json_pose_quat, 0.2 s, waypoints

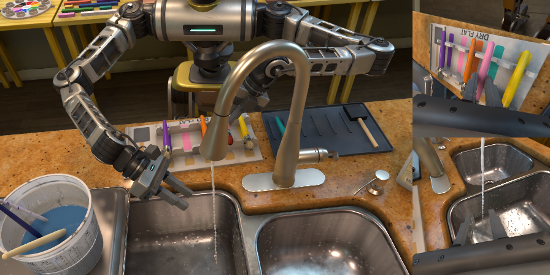R 592 -10 966, 20 78 -59, 98 -13 16, 30. L 333 79 986, 7 -54 -84, -19 82 -54, 16. Base. Camera 1045 102 1626, -70 -8 -71, -8 100 -4
{"right": {"position": [0.592, -0.010, 0.966], "rotation": [0.240, -0.645, -0.615, -0.384], "gripper": 0.030}, "left": {"position": [0.333, 0.079, 0.986], "rotation": [0.008, -0.104, 0.953, -0.284], "gripper": 0.016}, "base": [0.000, 0.000, 0.000]}

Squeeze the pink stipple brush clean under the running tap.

{"left": {"position": [0.333, 0.078, 0.985], "rotation": [0.012, -0.104, 0.952, -0.287], "gripper": 0.000}}
